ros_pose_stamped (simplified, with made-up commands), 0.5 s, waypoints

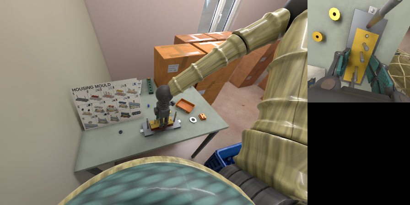R 481 -152 66, 0 1 -100, -100 -5 0, 53. Base. Head -13 46. Camera 129 -19 624, 68 -16 -72, -23 -97 0
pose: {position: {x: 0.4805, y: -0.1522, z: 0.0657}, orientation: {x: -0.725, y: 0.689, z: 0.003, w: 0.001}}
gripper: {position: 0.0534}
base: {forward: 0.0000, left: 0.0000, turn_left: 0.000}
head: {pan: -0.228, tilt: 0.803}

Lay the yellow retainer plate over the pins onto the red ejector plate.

pose: {position: {x: 0.4804, y: -0.1525, z: 0.0508}, orientation: {x: -0.725, y: 0.689, z: 0.003, w: 0.002}}
gripper: {position: 0.0441}
base: {forward: -0.0001, left: 0.0000, turn_left: 0.000}
